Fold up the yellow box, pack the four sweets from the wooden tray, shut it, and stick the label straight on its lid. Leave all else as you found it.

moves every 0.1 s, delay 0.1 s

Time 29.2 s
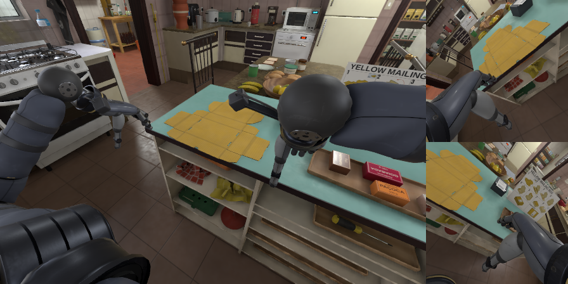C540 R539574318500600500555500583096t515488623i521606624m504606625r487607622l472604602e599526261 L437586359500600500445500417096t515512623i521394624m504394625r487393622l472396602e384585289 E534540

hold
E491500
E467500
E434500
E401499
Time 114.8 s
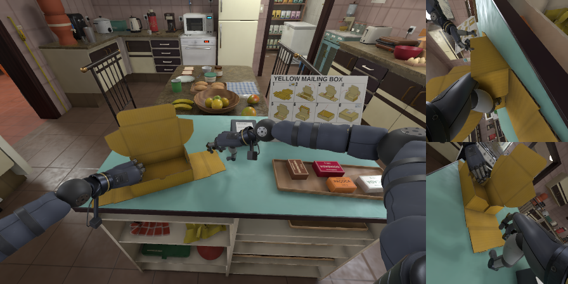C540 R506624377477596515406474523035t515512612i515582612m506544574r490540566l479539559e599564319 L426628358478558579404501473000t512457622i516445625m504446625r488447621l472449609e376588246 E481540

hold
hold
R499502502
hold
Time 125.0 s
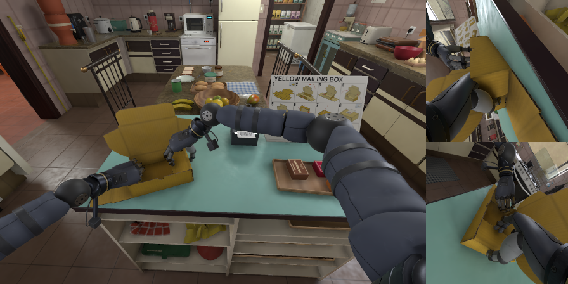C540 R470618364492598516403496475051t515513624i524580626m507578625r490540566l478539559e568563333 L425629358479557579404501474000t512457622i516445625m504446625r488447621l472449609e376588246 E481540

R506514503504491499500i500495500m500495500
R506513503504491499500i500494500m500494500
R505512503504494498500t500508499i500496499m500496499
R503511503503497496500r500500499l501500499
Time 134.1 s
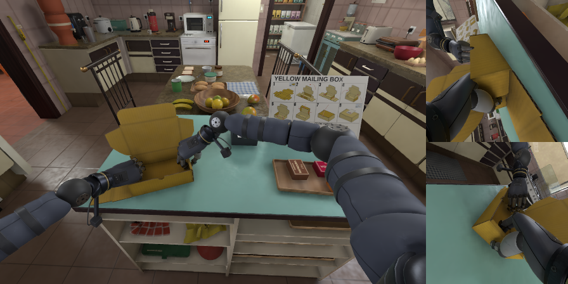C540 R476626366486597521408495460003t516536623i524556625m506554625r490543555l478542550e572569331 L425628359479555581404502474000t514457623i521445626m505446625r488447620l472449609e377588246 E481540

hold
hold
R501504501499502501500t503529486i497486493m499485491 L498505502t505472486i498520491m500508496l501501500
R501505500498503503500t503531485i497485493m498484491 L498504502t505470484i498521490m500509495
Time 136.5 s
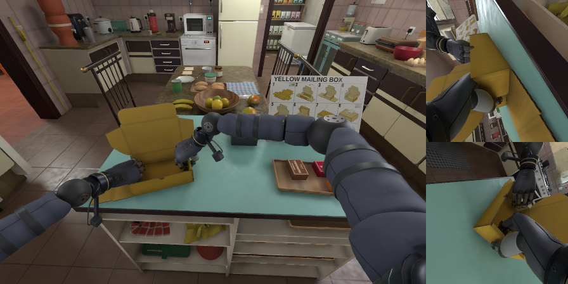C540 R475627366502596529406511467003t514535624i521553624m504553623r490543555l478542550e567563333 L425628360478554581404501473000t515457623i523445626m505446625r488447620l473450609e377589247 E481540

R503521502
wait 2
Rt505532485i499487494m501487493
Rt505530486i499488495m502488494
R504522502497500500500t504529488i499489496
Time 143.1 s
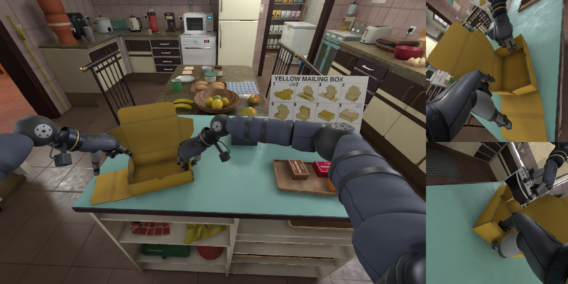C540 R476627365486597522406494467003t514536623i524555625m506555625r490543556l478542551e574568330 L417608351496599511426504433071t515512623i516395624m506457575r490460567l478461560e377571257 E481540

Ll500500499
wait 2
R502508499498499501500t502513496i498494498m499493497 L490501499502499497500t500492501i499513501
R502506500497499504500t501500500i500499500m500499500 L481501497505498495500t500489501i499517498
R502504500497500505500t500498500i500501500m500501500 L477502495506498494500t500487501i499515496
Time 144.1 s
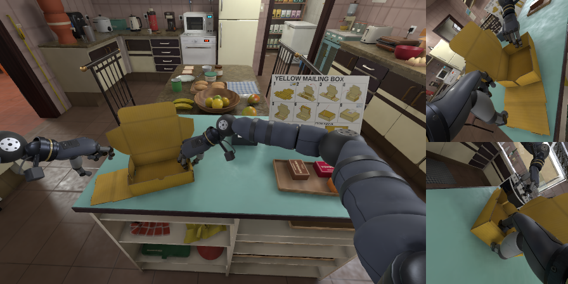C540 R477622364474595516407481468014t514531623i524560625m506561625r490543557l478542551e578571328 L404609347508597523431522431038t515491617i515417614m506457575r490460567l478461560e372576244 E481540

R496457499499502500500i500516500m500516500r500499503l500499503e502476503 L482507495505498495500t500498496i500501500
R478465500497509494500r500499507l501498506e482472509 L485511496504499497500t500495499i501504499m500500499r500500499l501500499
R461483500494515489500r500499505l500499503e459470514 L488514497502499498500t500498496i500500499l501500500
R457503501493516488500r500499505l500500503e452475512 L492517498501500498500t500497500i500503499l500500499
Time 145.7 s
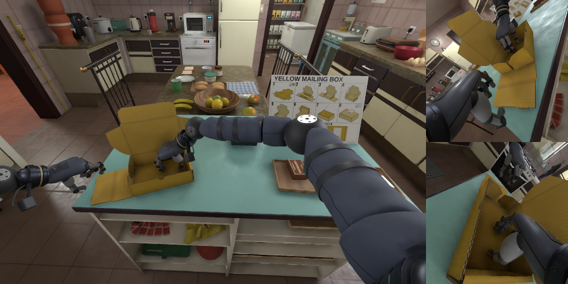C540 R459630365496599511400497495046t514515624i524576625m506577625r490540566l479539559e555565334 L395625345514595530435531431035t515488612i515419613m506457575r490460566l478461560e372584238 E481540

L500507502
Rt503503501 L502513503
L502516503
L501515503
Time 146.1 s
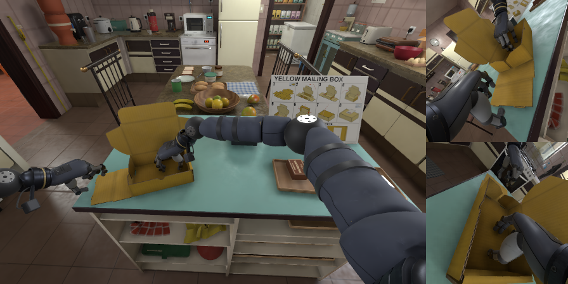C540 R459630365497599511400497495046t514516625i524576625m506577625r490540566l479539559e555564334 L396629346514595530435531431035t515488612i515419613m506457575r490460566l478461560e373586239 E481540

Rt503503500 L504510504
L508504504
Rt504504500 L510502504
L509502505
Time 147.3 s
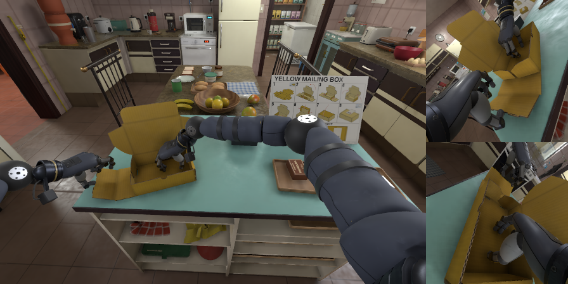C540 R459630365497599512400498495049t513512625i524576625m506577625r490540566l479539559e555565334 L406618348510595531443531424035t513488611i515419613m506457575r490460566l478461560e371579240 E481540

Rt507513499 L524476507500491499500t505497499
L524480507500490499500
Rt506509499 L518485505499487498500
R501512499499500501500t504506500 L507490501498483496500t503500501
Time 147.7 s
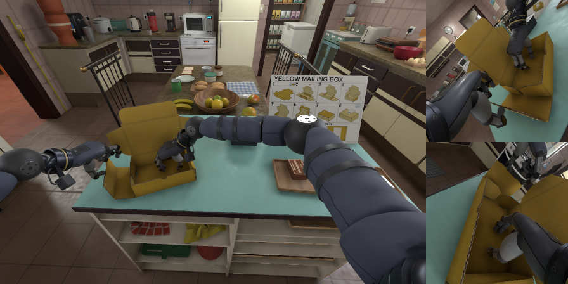C540 R459630365497599511400497494039t517522623i524576625m506577625r490540566l479539559e555565334 L415608350506595532456531416034t516486610i515419613m506457575r490460566l478461560e370575242 E481540

Rt503502501 L484496495498479493500t502500501
Rt502499501 L462501490497475490500t501500501
Rt501495501i499501500 L453503486497474489500
Rt501493502 L456504486497475490500t499501500
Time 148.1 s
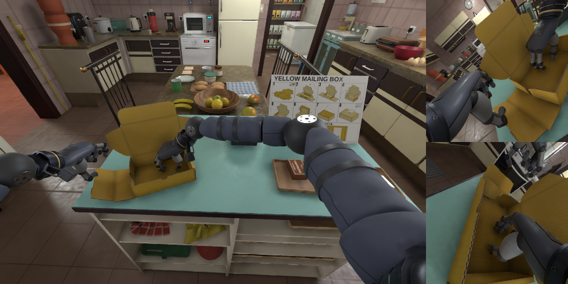C540 R459630365496599511400497495036t518526623i524576625m506577625r490540566l479539559e555565334 L402607345507595531493531405034t518487612i515418613m506457575r490460566l478461560e368575234 E481540

Rt500492502 L473504492498485494500t498501500
Rt500491502 L491502500499495498500t497502500
Rt500490502 Lt498501500
Rt499488501
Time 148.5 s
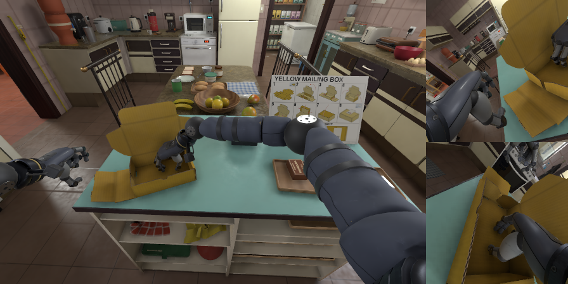C540 R458630365496599511400497495037t517524624i523577625m506577625r490540566l479539559e555565334 L396608343508595530508530405035t515488612i515418613m506457575r490460566l478461560e367575230 E481540

Rt499487501
Rt498486501
Rt498485501 Lt500501501i500499502
Rt498484501 Lt501505506i501493507m500499511
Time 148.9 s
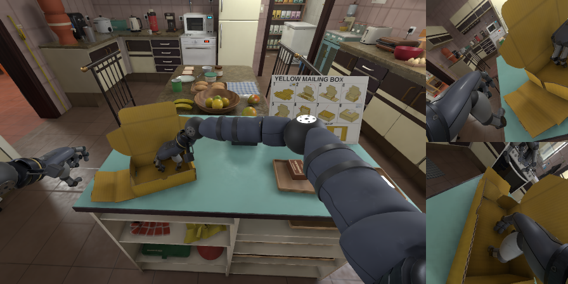C540 R458630365496599511400497495040t516522624i523577625m506577625r490540566l479539559e555565334 L396608343508595530507530405036t515488612i515418613m506457575r490460566l478461560e367575230 E481540

Rt498484501 Lt503512511i503485512m499490532
Rt498484501 Lt497519510i507480509m499462546
Rt499485501 Lt498518506i506484504m500441538
Rt499486501 Lt502512501i506492500m501455519
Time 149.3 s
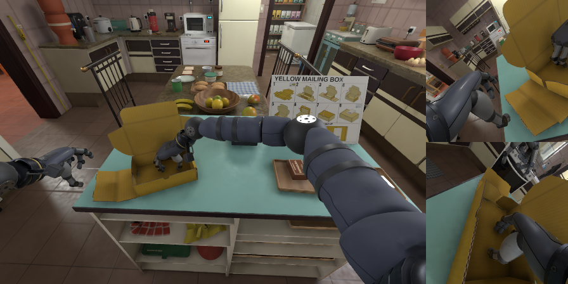C540 R458630365496599511400497495045t514517624i523577625m506577625r490540566l479539559e555565334 L396608343508595530507530405081t514507624i521396624m505424622r490460566l478461560e367575230 E481540

Lt501504500m501474502
Lt500502499m501488499
Rt501490501 Lt498501500
Rt502492501
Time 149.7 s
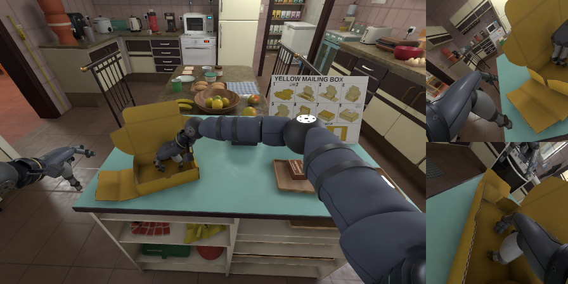C540 R458630365497599511400497495050t513512625i523577625m506577625r490540566l479539559e555565334 L396608343508595530507530405096t515512623i524394624m506395625r490460566l478461560e367575230 E481540

Rt503494501
Rt503496500
Rt504498500
Rt504499500 L500501501t500493501i500505501m500503500
R503513501499498500500t504500500 L498505498500496497500t500484501i500514501m500511500
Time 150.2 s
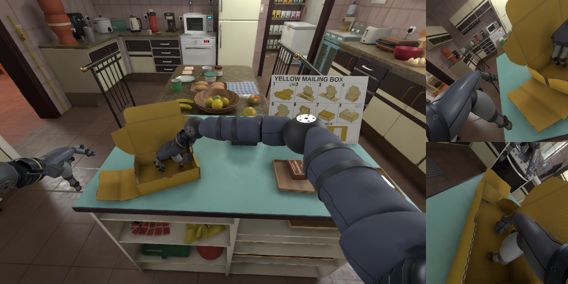C540 R458630365497599511400498495051t513511625i523577625m506577625r490540566l479539559e555564334 L396608343508595530507530405096t515511623i524395625m506394625r490460566l478461560e367575230 E481540

R502514500499496498500t505501500 L495510494499490493500t500484501i500515501m500513500
R502515500499496497500t504502501 L493512492499488490500t500487500i500512500m500512500
R502516500500496496500t502506500i500498500m500497499 L493512491500487490500t500487500i500511500m500512500e498501487
R502517499500496494500t501519498i500493500m500492498r500500498l500500498 L493513491500487490500t500492500i500511500m500512500
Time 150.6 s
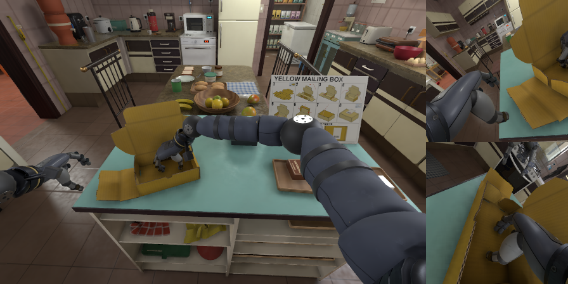C540 R458630365500599512401501489050t516511625i523576624m506576625r490540566l479539559e552565334 L393612339515593532527527408066t515492624i524413625m506409625r490460566l478461560e366576225 E481540

R502518499499496494500t501530494i500488499m500487496r500500497 L494513491499488490500t500493500i500505500m500511500
R503518499499496494500t501527493i500488499l500500497 L495513493499490491500i500504500m500505500
R506518500500498495500t499490501i502504502m500508502r500500502l500500502 L497513495500492492500t500499500i500501500m500501500
Ri503508503r500500502l500500502 L499512496501494493500t501491499i499506499m500503499r500500499l501500498
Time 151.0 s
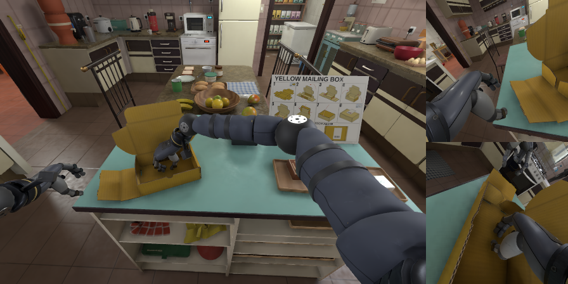C540 R457630365502599511401503486015t516537620i522568623m506566622r490540564l479539557e550565334 L392617335523591535545522413051t515486624i524420626m506419625r490460566l478461560e367578220 E481540

Ri503511503 L500511498501495494500t500498500i500502500m500501500r500500501l501500500
R506518500i503512503r500500501l500500501 L500511500501497495500t500501500i500499500m500501500r500500501
Ri503511503 L499511501501498495500r500500501
Ri503512503 L499510502501499495500i500499500
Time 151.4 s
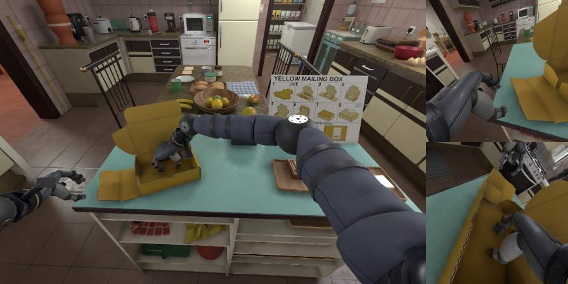C540 R457630365501599512401503486042t515517624i523572624m506577625r490540566l479539560e550565334 L392621334529588538551520417049t515485624i524421625m506420625r490460566l479461560e367580218 E481540

Ri504513503 L500509502501499495500
Ri504514502 L501510502501499495500
Ri504514502 L501511502502499495500
Ri504515502 L507511506502500495500
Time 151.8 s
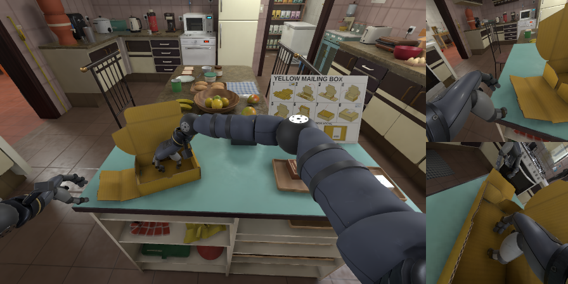C540 R457629365501599512401503486043t515517624i524573625m506577625r490540566l479539560e550565334 L393625334535584541554518418050t515485624i524421625m506420625r490460566l479461560e367581217 E481540

L515510509503500494500
Ri503516502 L521505512503500495500
Ri503517501 L523502512501501497500
Ri503517501 L523501512500501498500
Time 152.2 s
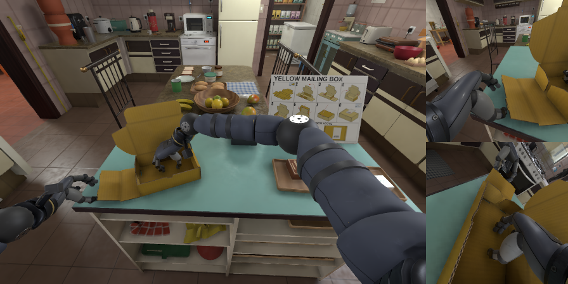C540 R457629365501599512401503486043t515517624i524574625m506577625r490540566l479539560e550565334 L401626338541580544554518418050t515485624i524421625m506420625r490460566l479461560e369587221 E481540

Ri503518501 L523502512500500499500
L524504512e508512515
Ri503519501 L522505512e508511515
L514505508e506508510
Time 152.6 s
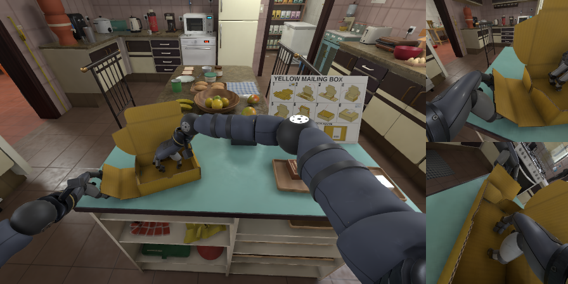C540 R457630365501599512401503486043t515517624i523574625m506577625r490540566l479539560e550565334 L412627342541580544555517418050t515486624i524421625m506420625r490460566l479461560e373593227 E481540

Ri504520500
hold
Ri504521500
L502503503
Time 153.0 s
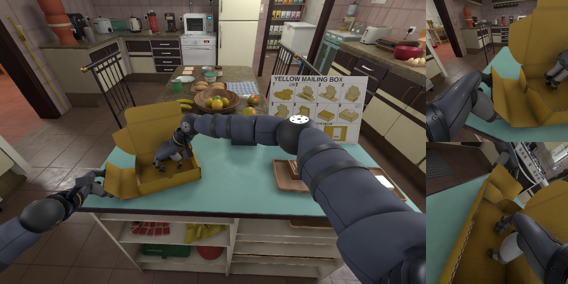C540 R458630366501599512401503486044t515517624i524574625m506577625r490540566l479539560e550565334 L413627343541580544555517418050t515485624i523421625m506420625r490460566l479461560e373593228 E481540

Ri504522501 L507503504500500501500i501500500
L515502505501500502500t501501501
L519497505503500508500
Ri504523500 L519490506505500516500t502501501
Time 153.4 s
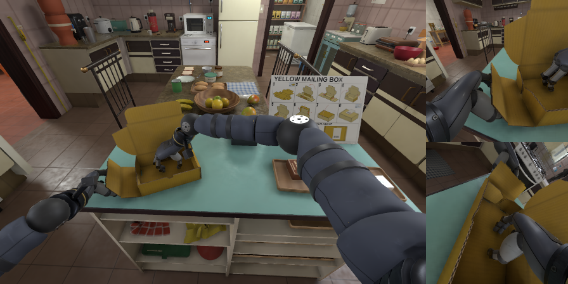C540 R458630366502599512401503486044t515517624i524574625m506577625r490540566l479539560e550565334 L417626343536581547555523419051t514485625i523418625m506420625r490460566l479461560e375596230 E481540

L521488506507501520500i502503500
Ri504524500 L520488506508501521500i502505500
L519488505508501521500t500496499i501503500m500501500e510509515
L517488504508501520500t500489498i499505500m500504499r500500498l500500498e509507515
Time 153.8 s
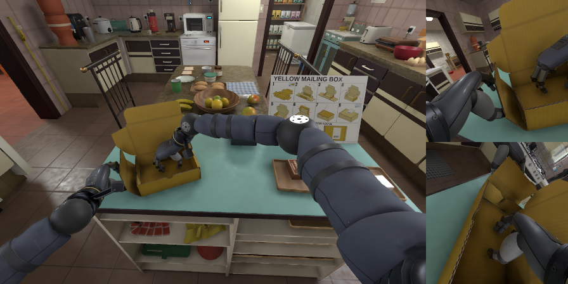C540 R458629365501599511401503486044t515517624i524576625m506577625r490540566l479539560e550565334 L424619345510582557544548424050t516485625i524419625m506420625r490460566l479461560e379601236 E481540

L517489505508502519500t499500499i500502500m500500501r500500499l500500499
L517491505507503519500r500500501l500499500
L511495505504502513500t500507501m500498501r500500501l500500501
Ri504523499 L504499503501501504500t501505501
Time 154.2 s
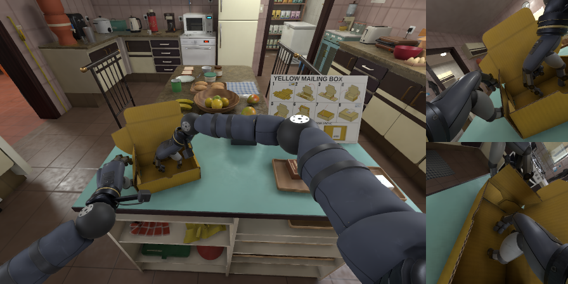C540 R458629365501599511401503486044t515517624i524576625m506577625r490540566l479539560e550565334 L430614346491576565527564428048t513484624i524421625m506421626r490460566l479461559e383604241 E481540

L499502502
Lt503503500i500499500
Ri503523500
L499502502499501500500
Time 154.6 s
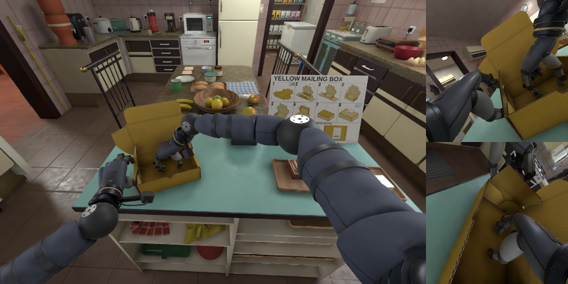C540 R458629366501599511401503486045t515517624i524576625m506577625r490540566l479539560e550565334 L430614346491576565526565428050t514486624i524421625m506421626r490460566l479461560e383604241 E481540

Ri503522500 L500502506492507503500t503502500
L502503510483513507500
L502504513477516508500t502502500
L503504513475517508500t501500500
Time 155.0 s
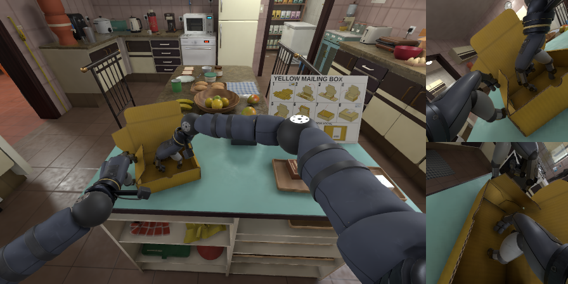C540 R458629366501599512401503486045t515517624i523576625m506577625r490540566l479539560e550565334 L432614349493587549508549413052t516488624i524421625m506421626r490460566l479461560e380594247 E481540

Ri504521500 L503505512476518506500t500499500e495462526
L504507511476520504500t499498500
Ri504521501 L503507509479523503500
Ri504520501 L505510506484526502500
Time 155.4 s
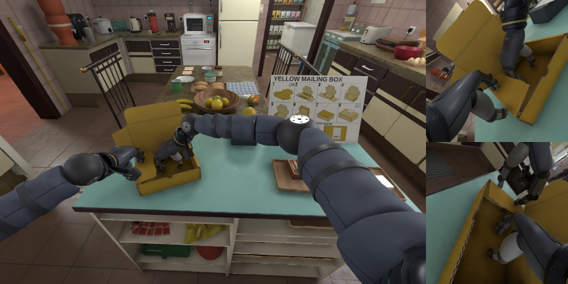C540 R458630366501599512401503486044t515517624i524577625m506575625r490540566l479539560e550565334 L433614352495598520477518404051t516487624i522421625m506421626r490460566l479461560e378579258 E481540

L506513504487529501500i502500501
Ri504518500m500504500 L506514502489530501500
L505512501494530503500i502500501
Rm500505500 L505512499500530504500t500497500
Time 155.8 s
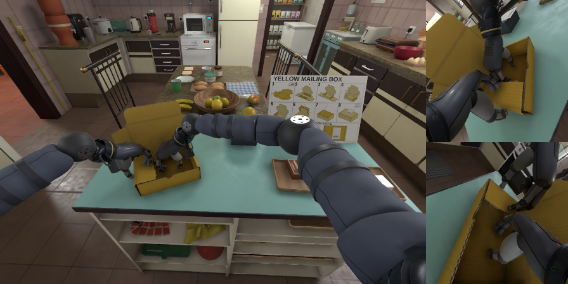C540 R458630366501599511401503486044t515517624i524577625m506575625r490540566l479539560e550565334 L436616352497600509438505422053t515489624i524420626m506422625r490460566l479461560e380575262 E481540

L503513498503530504500
Ri503518500 L502514497503529505500t500494500i500501500
Rm501505500 L501512499502520503500t500492500i500502500
hold
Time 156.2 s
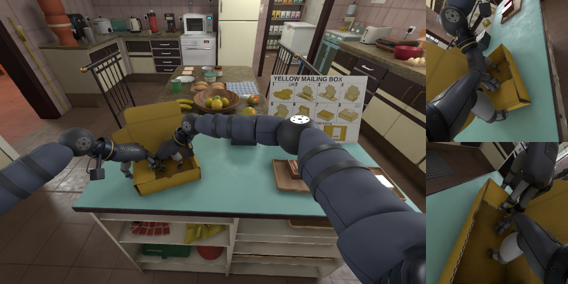C540 R458630366501599511401503486045t515517624i524577625m506576625r490540566l479539560e550565334 L437617350496599516413504452055t516490624i524419626m506421625r490460566l479461560e382576264 E481540

L500508501499502500500t499491500i500503499
Lt498490500
L499508501499501500500t498489500m501499500
R499520497500498497500 L498511501500503501500t498488500
R499521498500498499500 L497514500502506502500t498487499i501504500
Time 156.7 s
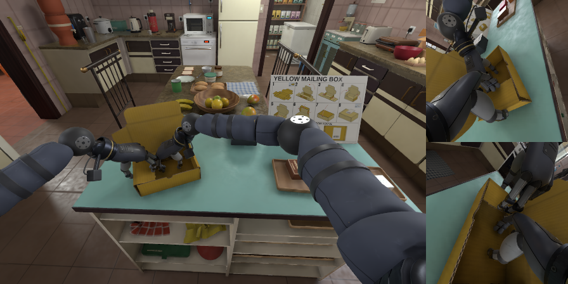C540 R458630366501599511401502486045t515517624i524577625m506577625r490540566l479539560e551566334 L437617350496598517412504453055t516490625i524419625m506421625r490460566l479461560e382577264 E481540

R499521498499499500500 L496517499503508503500t498487499
R500521498499499500500i503518501m500501500 L495517499502508503500i501506500
Rm499498500 L495517499500506504500t498490499
R500521499500499498500i502507500m499497500 L496516499499504505500i501508499
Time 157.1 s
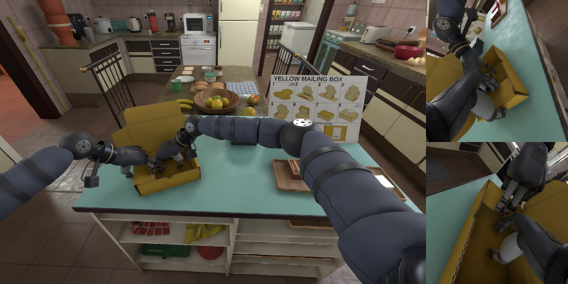C540 R458630365496599510401497485054t513516624i526590626m507580625r490540566l479539560e552567334 L436621350493597523407502462048t515482624i523417626m506420625r490460566l479461560e382578263 E481540

R501521500i500501500 L497515499498503505500t499496499m500501500
Rt502502501i500498500 L498514499497501505500t500499500i501507499
Ri499496500 L497513499497500505500t501501500
Rt503503501i499494500 L496509500497500504500t501505501
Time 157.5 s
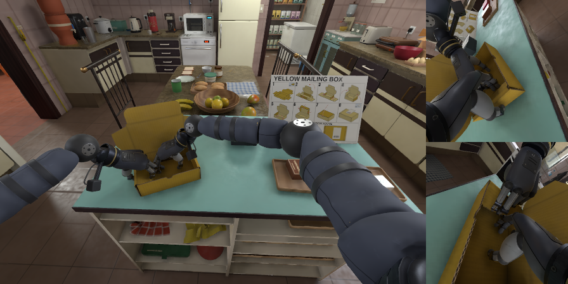C540 R458630365496599511401497485054t513515624i525589626m506577625r490540566l479539560e552567334 L435625350486597522407494465041t513478624i524423625m507420625r490460566l479461560e383578264 E481540

Rt503504501i499493500 L496507500t501507501
Rt504505501i499491499 Li501501500
Rt504506501i499489499 L497505500499500501500t501504500
Rt505507501i499487499 Li500500501
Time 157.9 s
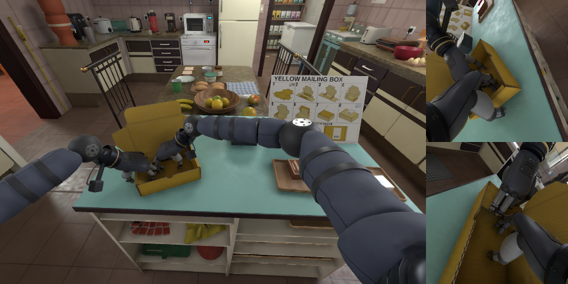C540 R457630365497599511401498485054t513513624i525587626m506577625r490540566l479539560e552567334 L435626349483596520407491465047t514484625i524423625m507421625r490460566l479461560e383578265 E481540

Rt505508500i499487499 L497503501i500500501
Rt505509500i499487499 L497503501499500499500
Rt505509500i499488499 L497503501500500497500
Rt506510500 L497502501501500495500i500501500
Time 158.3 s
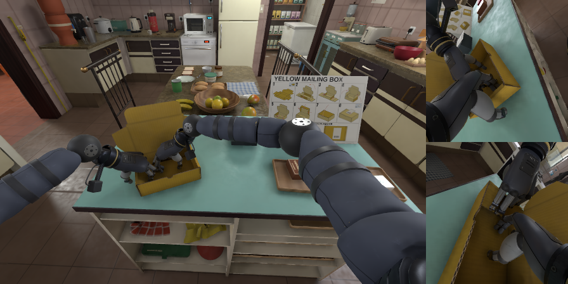C540 R457630365497599511401499485048t513514625i524578625m506577625r490540566l479539560e552567334 L434626349484597520407492465050t515486624i524421626m507421625r490460566l479461560e382578264 E481540

Ri500493500 L497501501502500494500
Rt506510500 L497501501502500493500i500501499
L497501502502500493500
Rt506511499 L496500502502500494500i500503499
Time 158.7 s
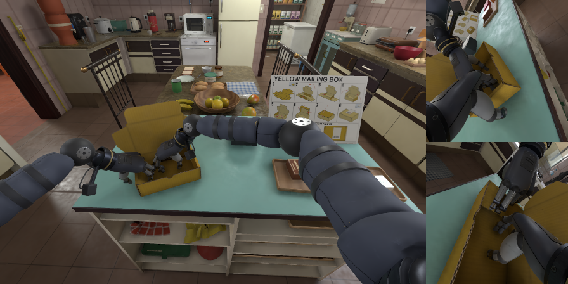C540 R457630365497599511401499485047t514514625i524575625m506577625r490540566l479539560e552567334 L434625348493597524406502465051t515486624i524419626m507421625r490460566l479461560e381581260 E481540

Rt506511499i499495500 L496501502501500496500
Rt506512499i499496500 L497501502500500498500i500504500
Li500505500
hold
